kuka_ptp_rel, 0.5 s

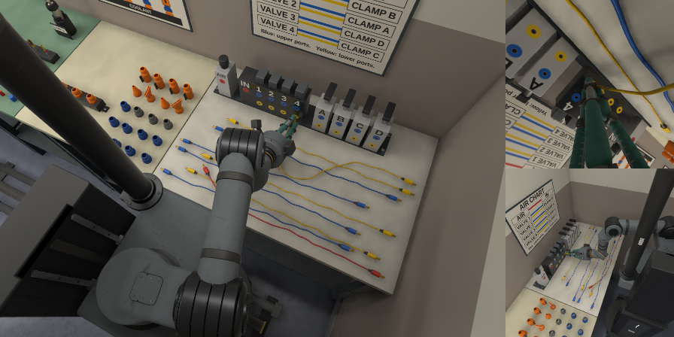R joints -11 -96 84 93 41 -74 110, 125 624 52, 4 91 -40, -2 -40 -92, 15. Torso joints 876. Base. Camera 304 59 979, -22 35 -91, 90 43 -5

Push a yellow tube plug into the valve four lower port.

PTP_REL {A1 -2.43, A2 3.29, A3 0.40, A4 -2.89, A5 -1.45, A6 3.04, A7 -1.93}
GRIP(0.0)
